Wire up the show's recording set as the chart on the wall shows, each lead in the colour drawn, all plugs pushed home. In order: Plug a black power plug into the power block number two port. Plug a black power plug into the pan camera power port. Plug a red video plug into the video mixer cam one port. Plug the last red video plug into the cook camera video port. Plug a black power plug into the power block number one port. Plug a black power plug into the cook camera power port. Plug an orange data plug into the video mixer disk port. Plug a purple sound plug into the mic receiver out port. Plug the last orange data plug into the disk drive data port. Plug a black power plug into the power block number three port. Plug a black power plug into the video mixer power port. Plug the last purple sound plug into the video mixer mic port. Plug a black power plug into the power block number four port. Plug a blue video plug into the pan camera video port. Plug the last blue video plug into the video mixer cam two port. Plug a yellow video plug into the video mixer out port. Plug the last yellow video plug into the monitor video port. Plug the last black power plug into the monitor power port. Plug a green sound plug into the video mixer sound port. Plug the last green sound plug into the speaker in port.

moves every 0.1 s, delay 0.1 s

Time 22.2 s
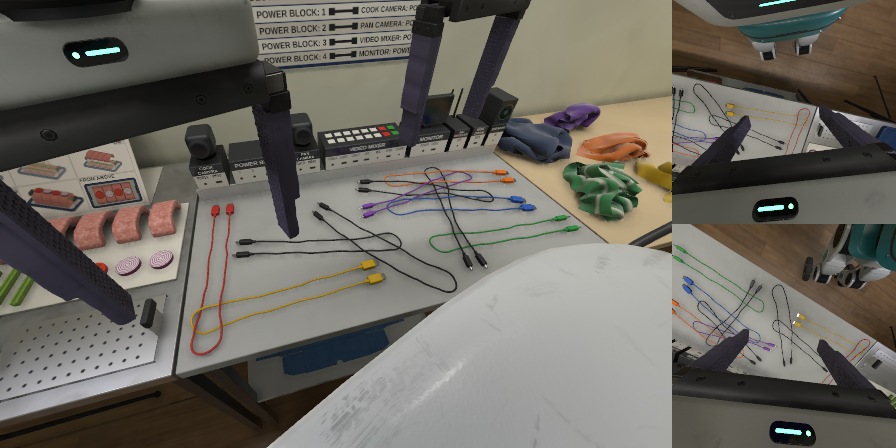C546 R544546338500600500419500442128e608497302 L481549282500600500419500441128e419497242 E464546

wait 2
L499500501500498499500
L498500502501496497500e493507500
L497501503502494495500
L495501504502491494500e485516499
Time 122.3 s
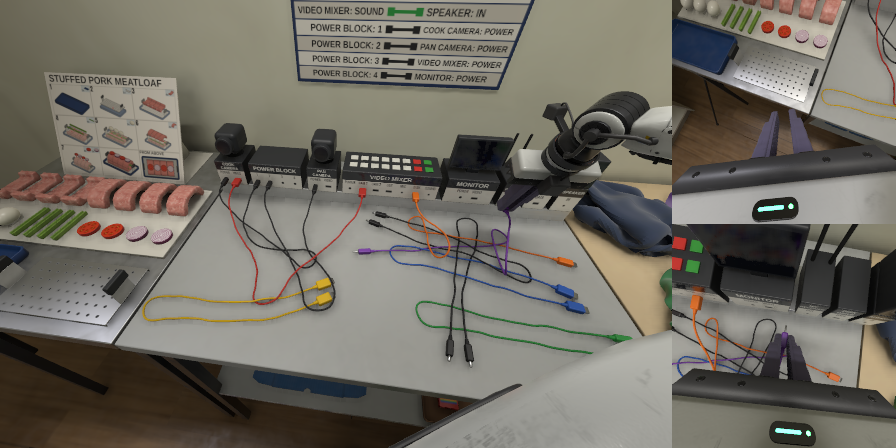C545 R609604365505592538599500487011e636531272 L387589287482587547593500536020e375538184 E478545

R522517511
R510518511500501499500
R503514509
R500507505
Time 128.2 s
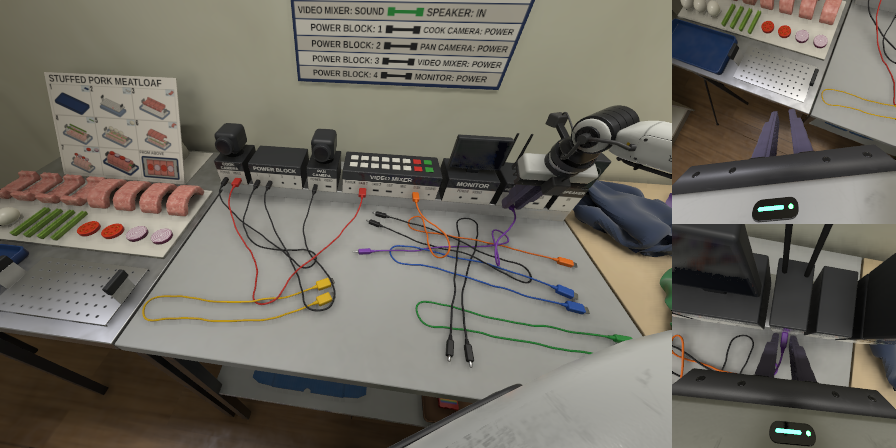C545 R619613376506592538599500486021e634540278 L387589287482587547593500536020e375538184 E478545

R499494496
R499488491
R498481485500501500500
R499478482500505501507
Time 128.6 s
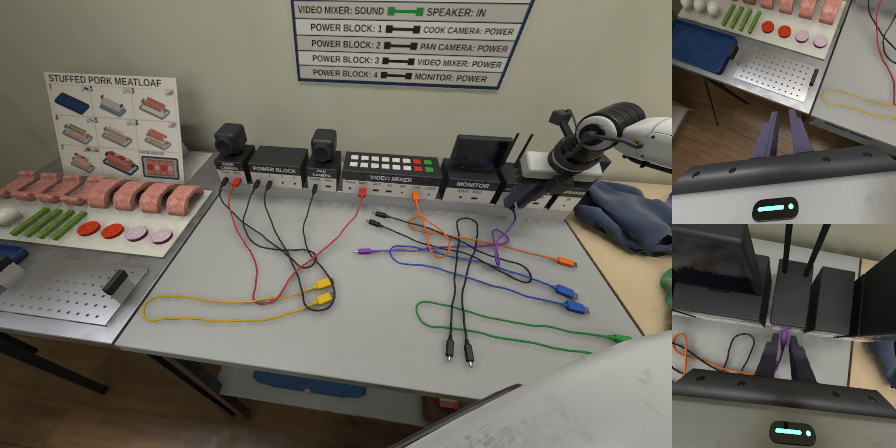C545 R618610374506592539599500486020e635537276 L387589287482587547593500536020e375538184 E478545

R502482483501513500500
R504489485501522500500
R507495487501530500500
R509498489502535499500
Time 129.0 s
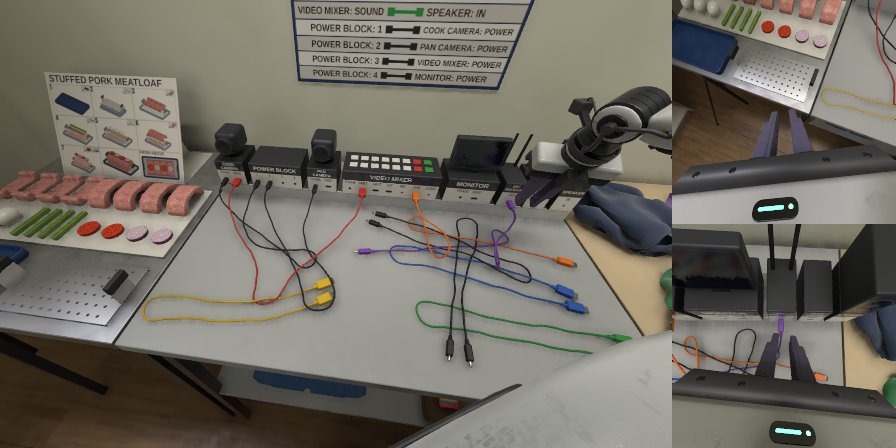C545 R619602367513592538595500468020e636529271 L387589287482587547593500536020e375538184 E478545

R509500488502537498500
R508500488502537498500
R508499487501537498500
R508499487501537498500
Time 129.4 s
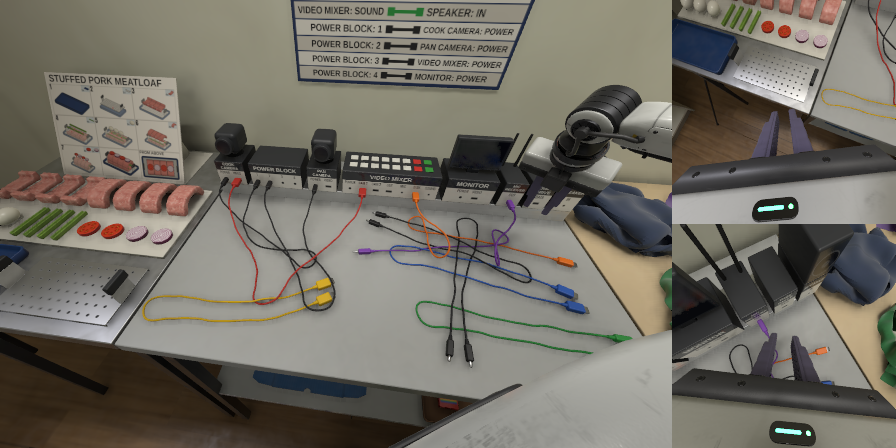C545 R622602361533590528564500423027e635536276 L387589287482587547593500536020e375538184 E478545

R507500486501536497500
R507500485500536497500e484525523
R506499485499537497500e483521522
R506501485500535497500e485514519
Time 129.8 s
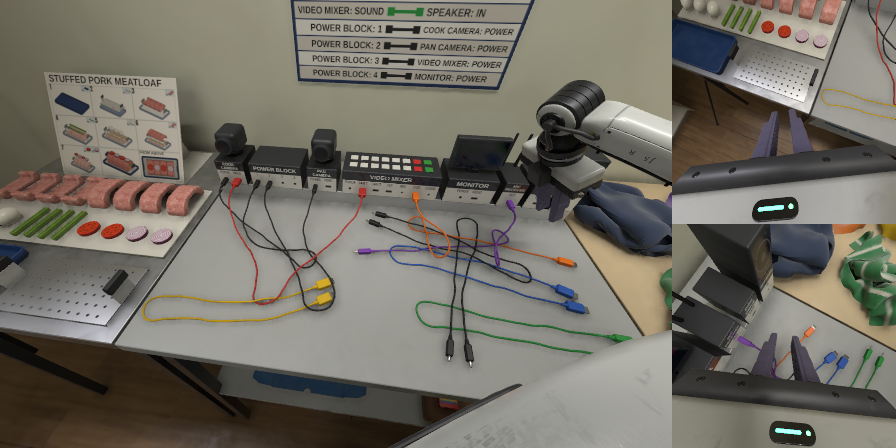C545 R626602355546589507514500401027e630548284 L387589287482587547593500536020e375538184 E478545

R506508485500529497500e491504512
R508515484499522498500e498499503
R510525484499512499500
R511531485
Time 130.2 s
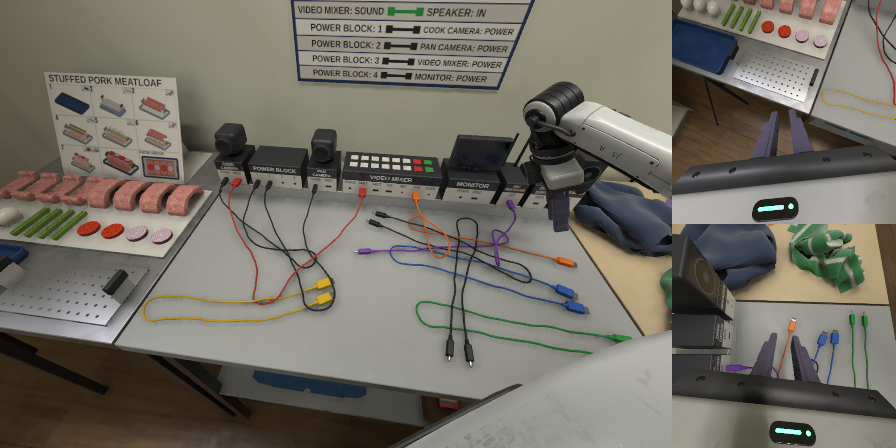C545 R628605348547587485470500405027e626551290 L387589287482587547593500536020e375538184 E478545

R509526488
R506517492
R502509497
hold
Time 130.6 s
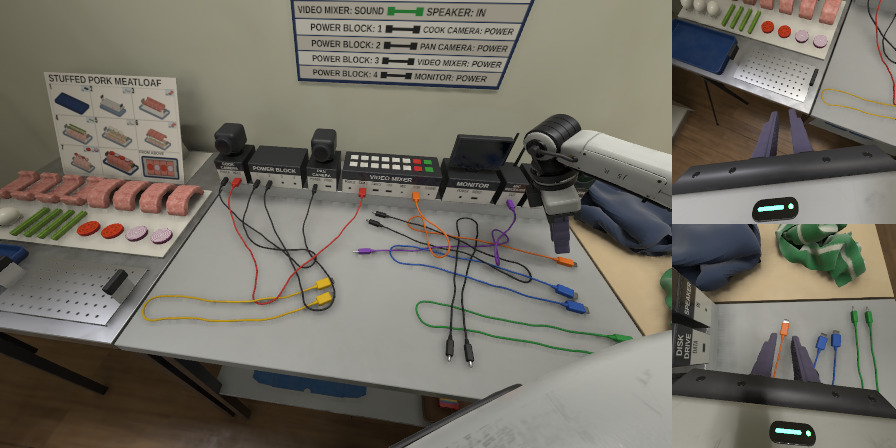C545 R632615343547586483467500406027e629550286 L387589287482587547593500536020e375538184 E478545

R500500500
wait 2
R501501500
R504503499500502500500
R509506497500503500500
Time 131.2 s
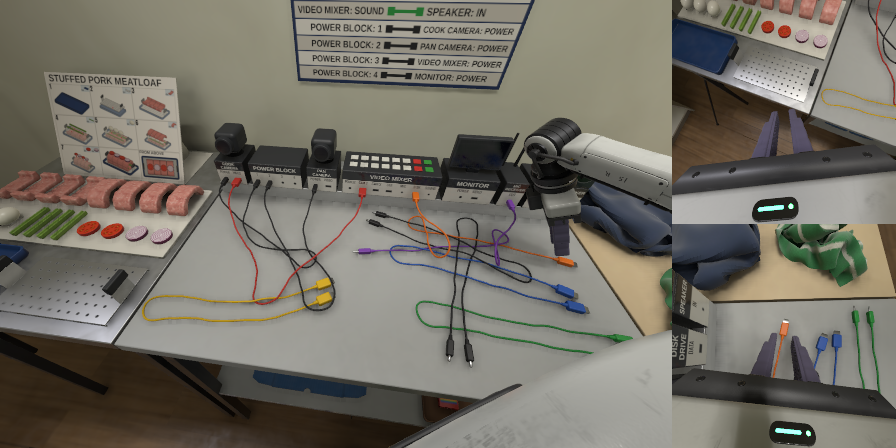C545 R632616343547587483467500406027e629550285 L387589287482587547593500536020e375538184 E478545

R514510495500504500500
R516513495501505500500
R513515496501504500500
R507514498500502500500
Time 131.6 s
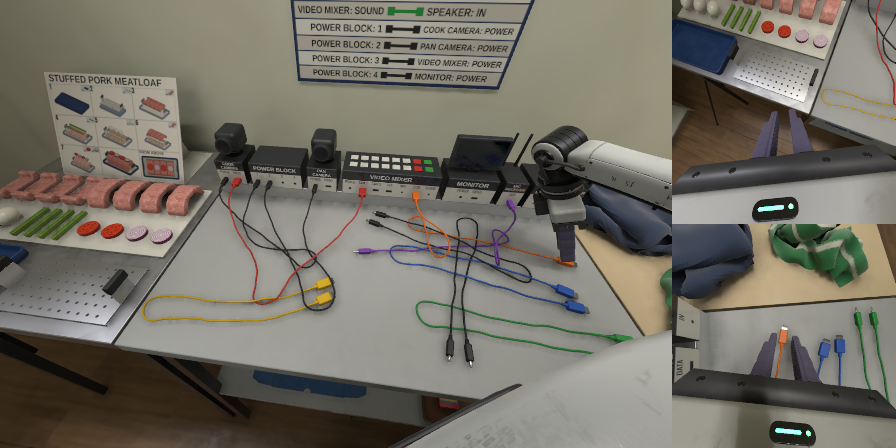C545 R638620341546587480461500408027e630549284 L387589287482587547593500536020e375538184 E478545

R503511499
R500508500
R500504500
hold
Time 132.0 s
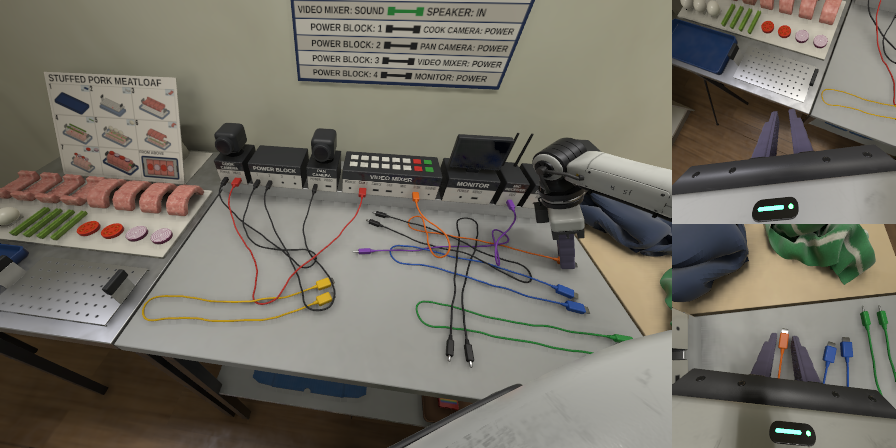C545 R640625340546587479459500409027e630551284 L387589287482587547593500536020e375538184 E478545

hold
R500500500500500500473
hold
hold
hold
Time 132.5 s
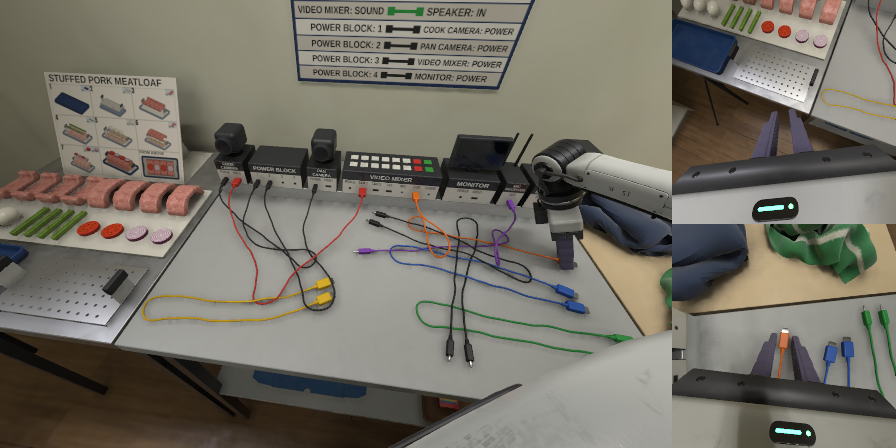C545 R640626340546587480459500409020e630551284 L387589287482587547593500536020e375538184 E478545

hold
hold
R498491501
R496482502
R494473504500497500500
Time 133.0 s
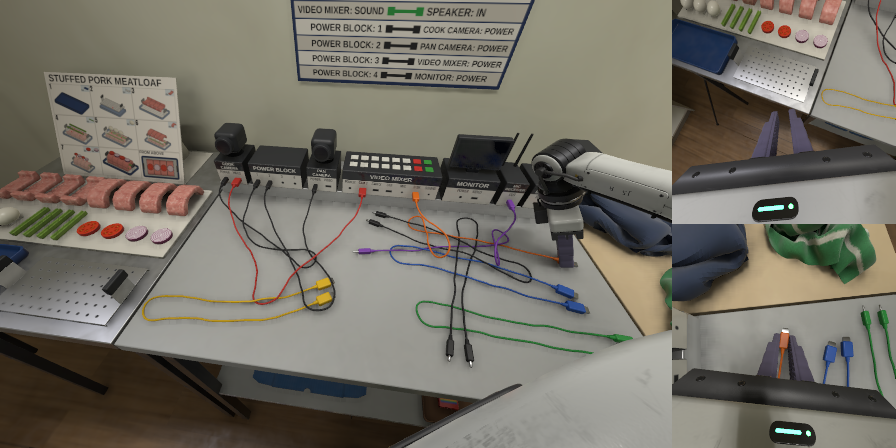C545 R639624340546587480459500409016e630550284 L387589287482587547593500536020e375538184 E478545

R493470506500493500500
R495476510500482500500
R498485513500471500500
R500490515500465500500
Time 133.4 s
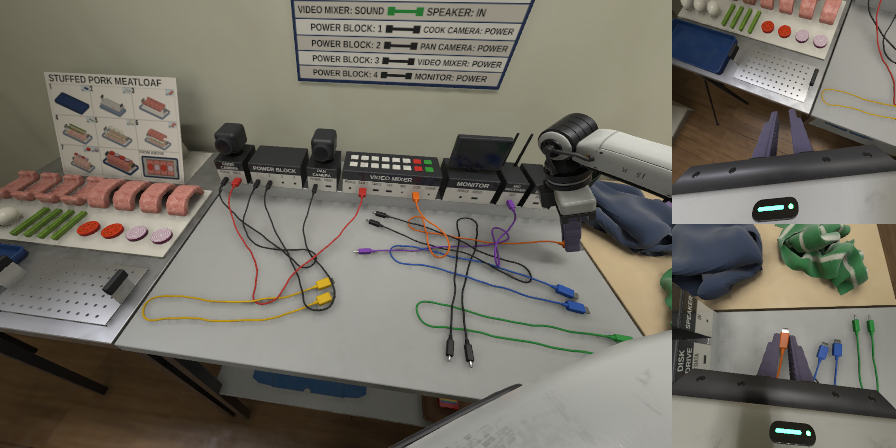C545 R637613344548587487473500404016e631547283 L387589287482587547593500536020e375538184 E478545

R500492516500462501500
R499493516500461501500
R497494516500461501500
R497494516500461500500
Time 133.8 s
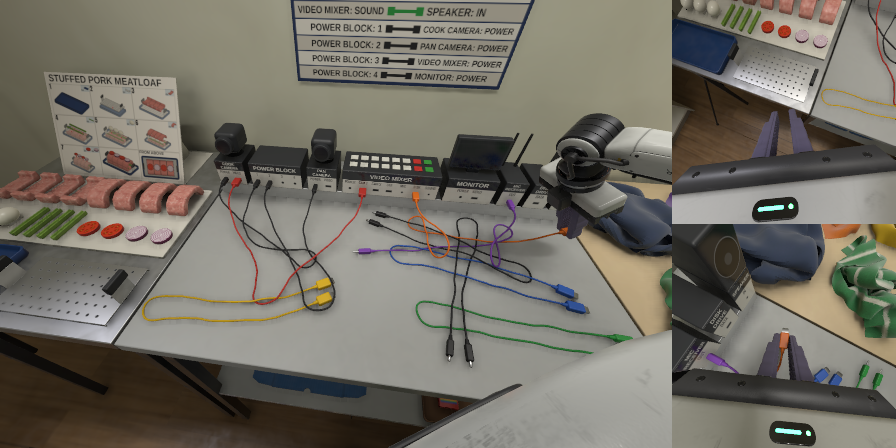C545 R637609350548587514529500404016e635535274 L387589287482587547593500536020e375538184 E478545

R496493515500461500500
R496493514500461501500
R495493514500462501500
R495494514501463501500e501488484
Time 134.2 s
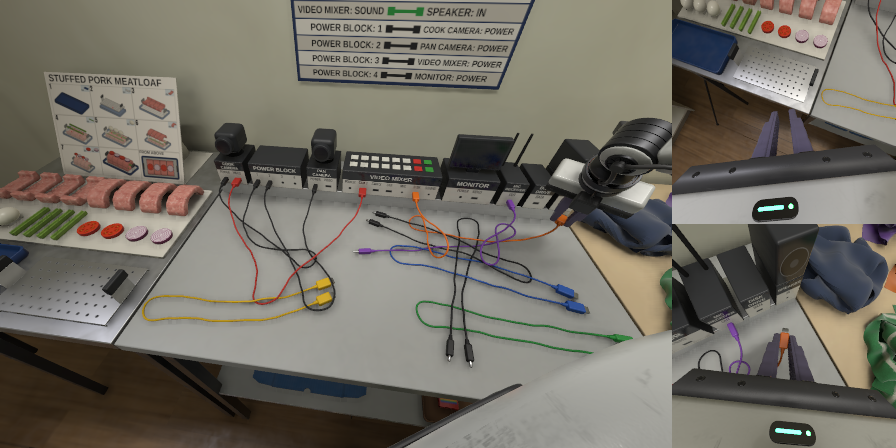C545 R635607357532587538577499437016e637521265 L387589287482587547593500536020e375538184 E478545

R496497514501465501500
R498505516501475500500
R500514517500486499500
R500517514500493499500
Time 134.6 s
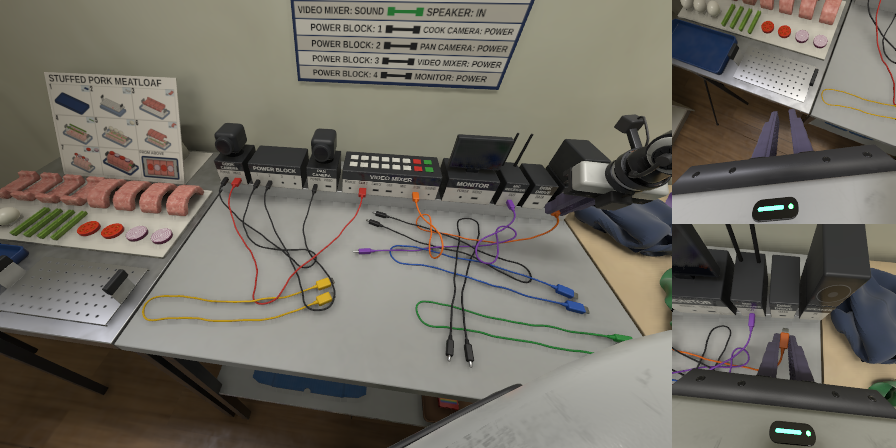C545 R634606363510586549598501480016e637519261 L387589287482587547593500536020e375538184 E478545

R501513509
R501507504500500500500
hold
hold
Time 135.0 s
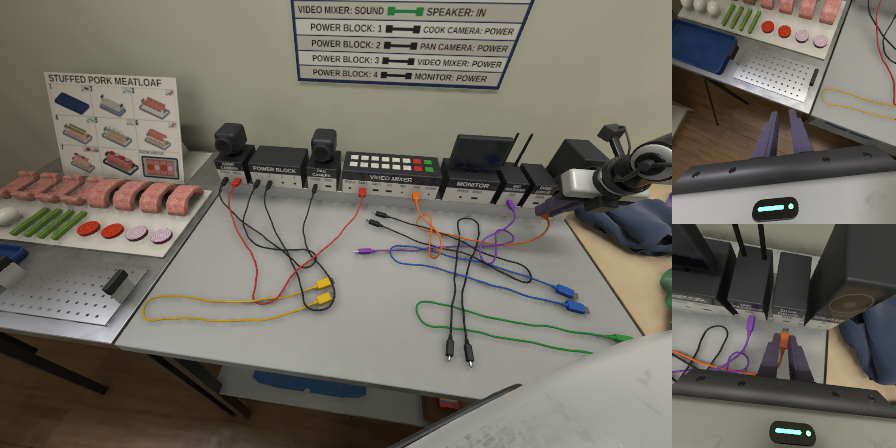C545 R634612368507587550599500486016e637524265 L387589287482587547593500536020e375538184 E478545

hold
hold
R501501505
R501503510
R501503511
